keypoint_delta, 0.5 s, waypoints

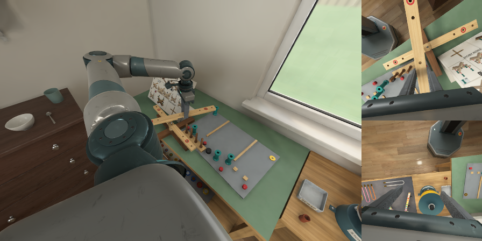R 628 299 -91, 0 100 0, -47 0 88, 128. L 23 522 568, 0 100 0, -32 0 95, 33. Base. Head 62 45. Camera 690, 0 71 70, 100 0 0

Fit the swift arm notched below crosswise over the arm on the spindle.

R500500500500500500500500500 L443554531492500485506501518 B500500500
